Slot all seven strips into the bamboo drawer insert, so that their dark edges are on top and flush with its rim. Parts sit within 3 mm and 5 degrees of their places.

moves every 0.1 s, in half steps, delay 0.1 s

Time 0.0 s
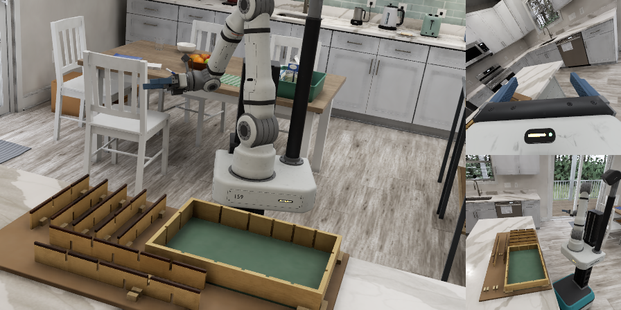C522 R440643747407507463469541586110e527562726

hold
B500500498
B500500492
B500500483
B500500471
R500500500 B500501460
B500501450
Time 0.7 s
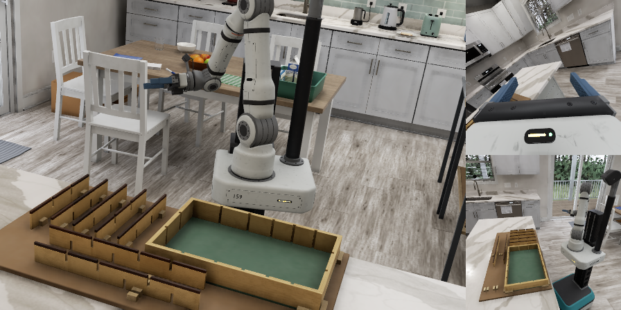C522 R440643749407507465471541586110e527562727

B500501439
B500502430
R501500501 B500503420
B500504412
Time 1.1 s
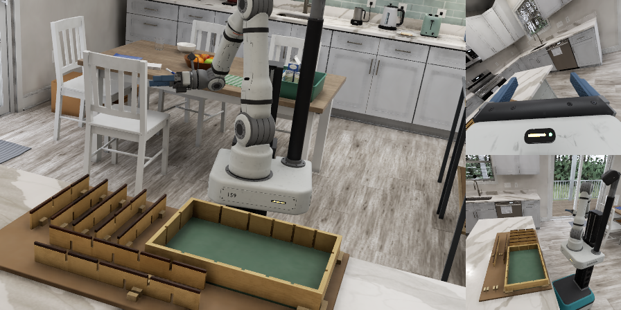C522 R443643761403507476481541589110e526562728

B499505404
B500506398
R499500502 B499508394
R501500503500502500500 B499510389
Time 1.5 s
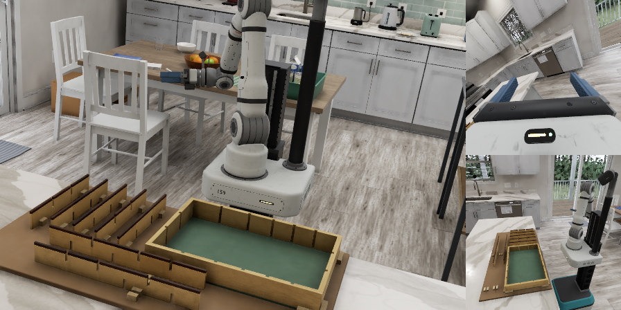C522 R450643777401507492496541591110e526562731

B500511384
B501513382
B499517385
B499519386
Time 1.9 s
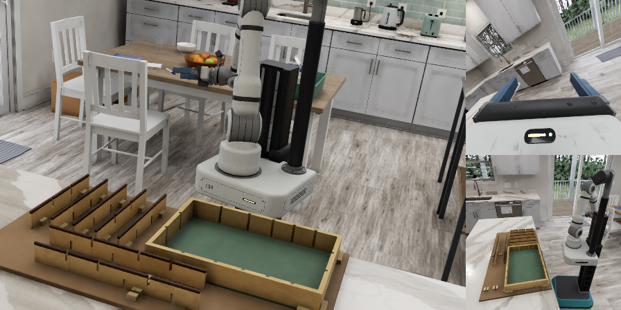C522 R463643798402507517519541589110e526562735

B501518385
R490502499 B499523390
B496527398
B498525396
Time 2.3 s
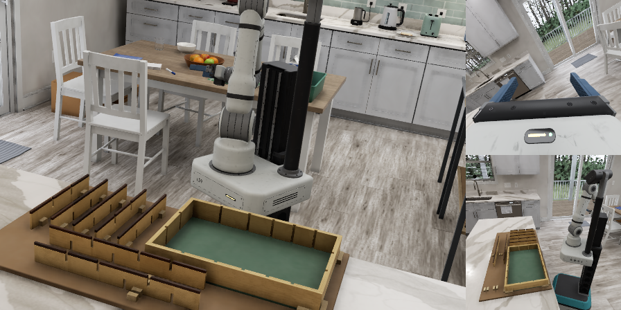C522 R481643817410507542541541581110e528562739

B497527396
R494502501 B492533421
B494530436
R490502501 B497528443
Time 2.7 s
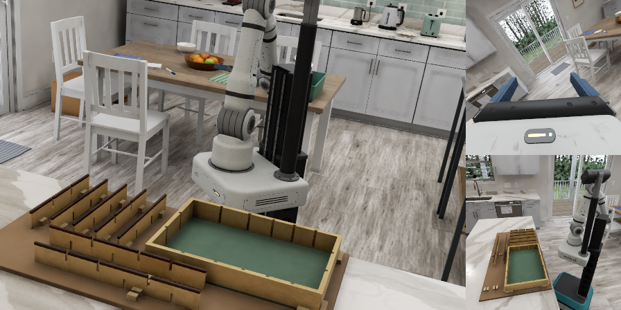C522 R513642829426506566563541566110e532562742

B497533454
B499534456
B500533454
B500535460
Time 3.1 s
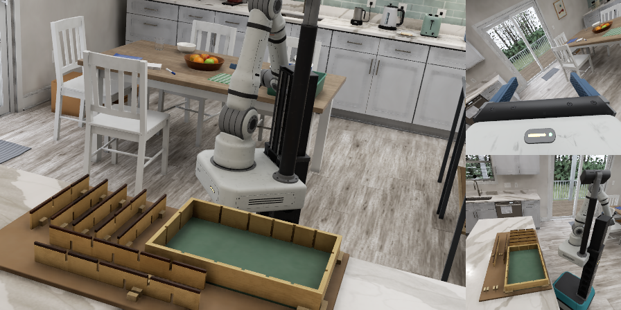C522 R527642833435506576571541557110e535562745

R502498499500498500500 B499537471
B500536481
R495502503 B501537490
B509538499
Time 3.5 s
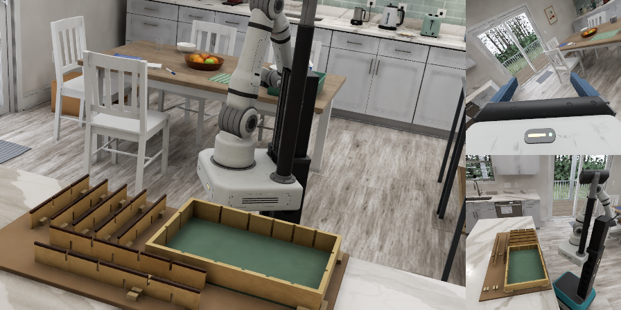C522 R536643835441507581575541551110e537562746

B522538500
B533536491
B536534484
B530533482
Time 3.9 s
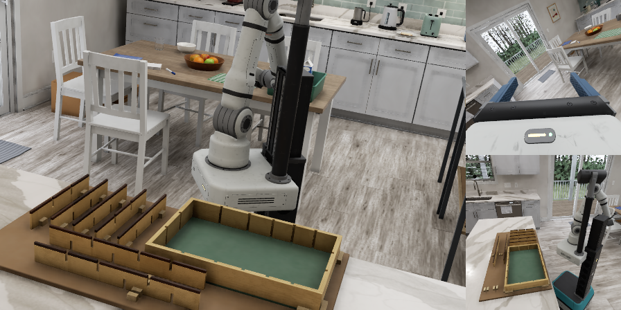C522 R526643833439507579574541554110e530562744

B518533482
B508533486
B503533496
R500500500 B502533513
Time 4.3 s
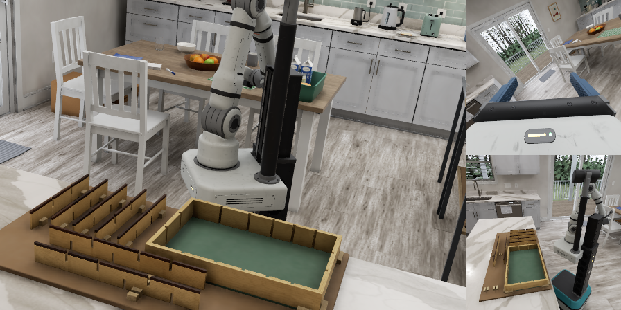C522 R518643830439507579574541553110e522562741

B502533532
B502533552
R498500501 B502533569
B502532582
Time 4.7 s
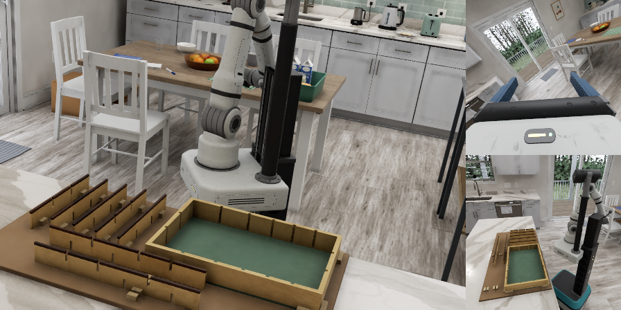C522 R515643830437507577572541556110e521562741

B503530589
B502527593
R499502504 B503527602
B504526602
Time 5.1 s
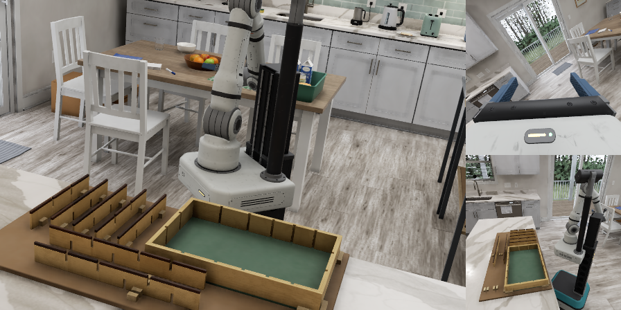C522 R496643825424507565561541568110e518562738

B500520592
B500519595
B502521594
B501516582
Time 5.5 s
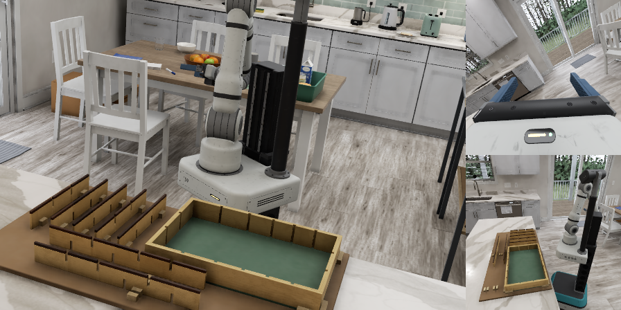C522 R470643812409507541540542582110e515562734

B499512572
R498504512 B500514569
R504496490 B498512558
B496509544
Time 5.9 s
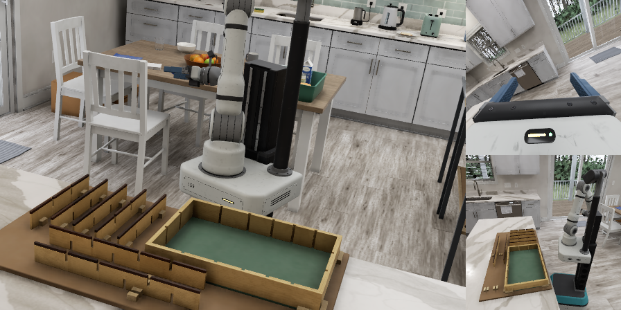C522 R454643797403507523524541588110e514562730

B497510536
hold
R502496494
hold
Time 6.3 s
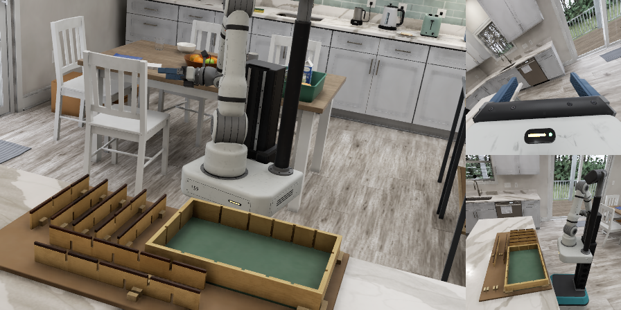C522 R450643791401507516517541589110e513562729

R501500504
hold
hold
hold
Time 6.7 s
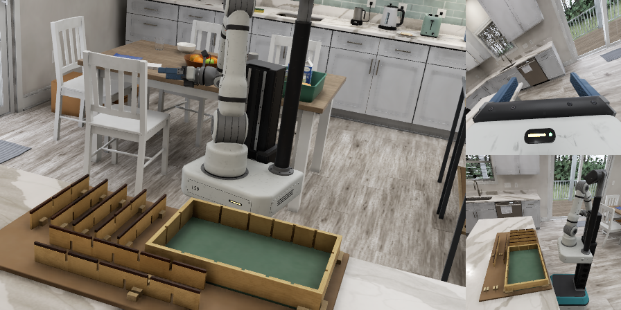C522 R450643791401507515517541590110e514562729

hold
hold
hold
hold
B500500500 E506501
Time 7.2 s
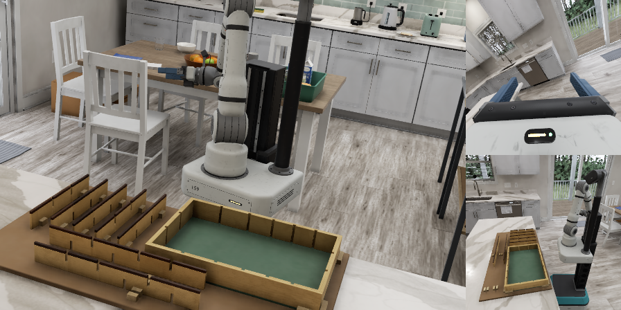C522 R449643791401507515517541590110e514562729

E527503
E559507
E594511
E622515
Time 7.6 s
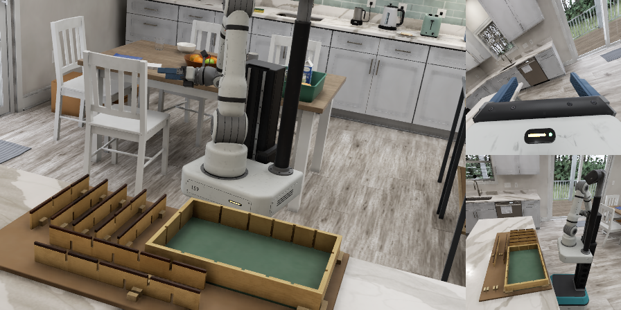C522 R449643791401507515517541590110e514562729

E637517
E636517
E620515
E590511
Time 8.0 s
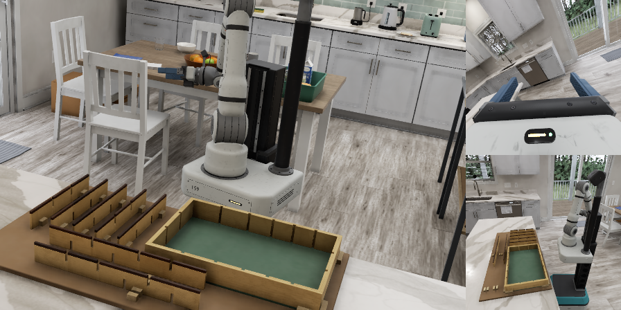C522 R449643791401507515517541590110e514562729

hold
hold
hold
hold
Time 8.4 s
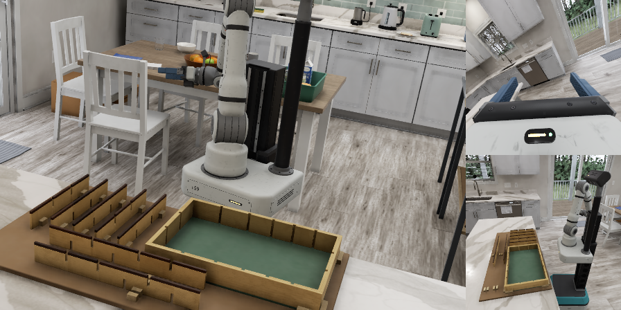C522 R449643791401507515517541590110e514562729

hold
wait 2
R496502489499496498460
R489506476501492496460
R481510458501484491460
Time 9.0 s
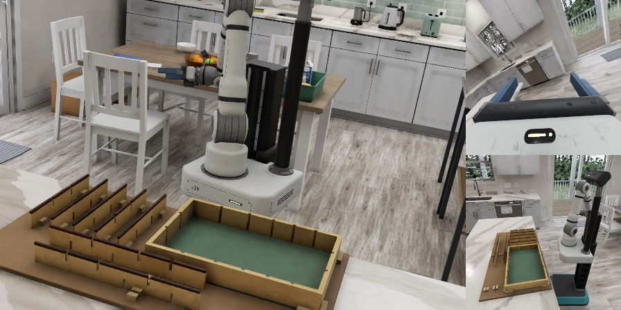C522 R449643791401507514516541590110e514562729

R473514444502476487500
R469518431501470485460
R466518423502466482460
R466518417504464482460
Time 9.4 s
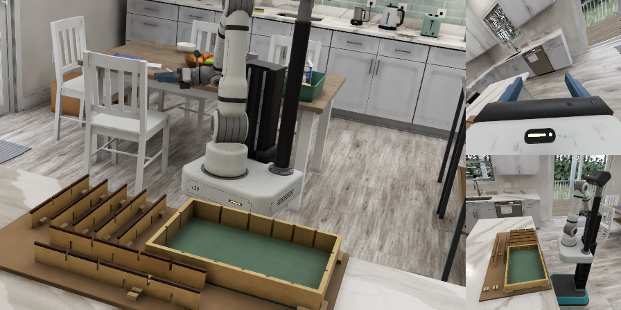C522 R444646780401515499505540592083e513561726

R467520414504464482460
R468520412505466483500
R468520412505466483500
R471520408507464485500
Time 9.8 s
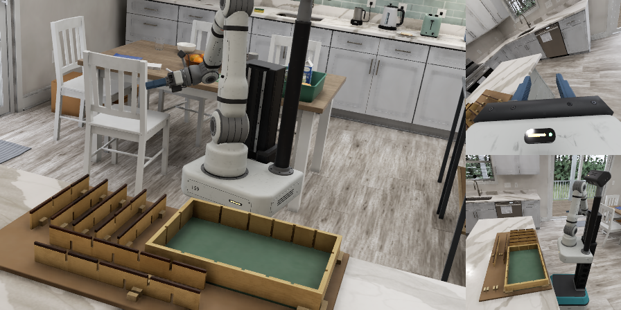C522 R438649764406527478489538592052e511560721

R473522408507464485500
R474522405507464485500
R476522403508466487500
R476522398510466488500
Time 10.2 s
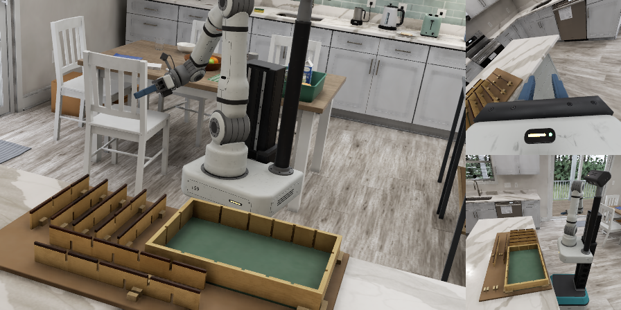C522 R431654743420540455468535588034e510560717

R479522393510464488500
R480522390510464488500
R480522392511466490500
R480522392512468492500
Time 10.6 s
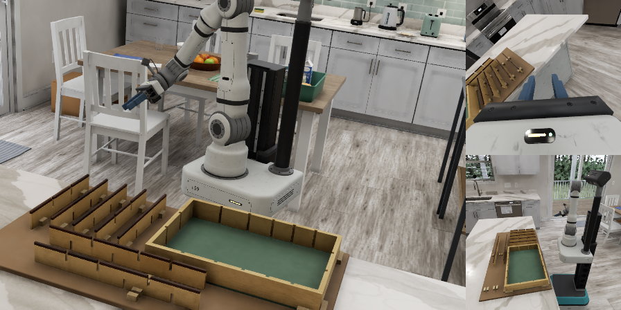C522 R426659721437550440450533580034e510560714

R478522391512468493500
R474524392511470496500
R470522394511470496500
R467522397512472498500
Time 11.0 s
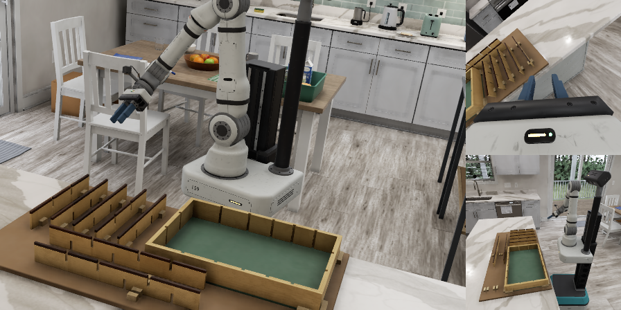C522 R422663701453558434436529571034e506560712

R465520398513474500500
R465520396511478502500
R463520396510480505500
R463520396510480505500
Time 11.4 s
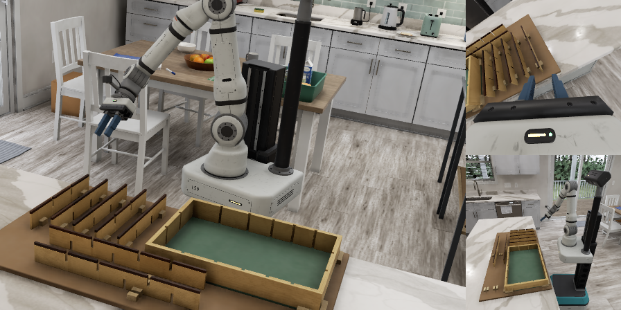C522 R415669676468566432422523559034e497561710

R462520399510482505500
R461520397509482507500
R461518397510484509500
R461518397508484512500
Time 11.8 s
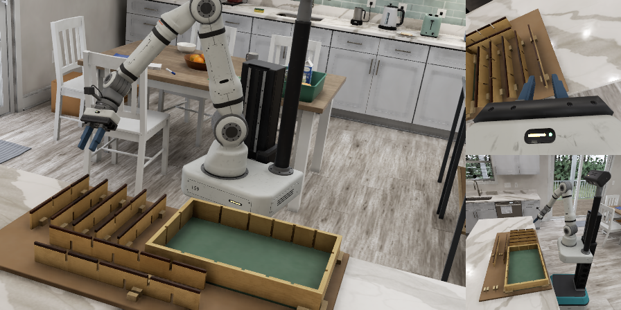C522 R407673654475570433414516548034e486564704

R461518397508486512500
R463518403507486512500
R464516413506486511500
R471514432503490509500
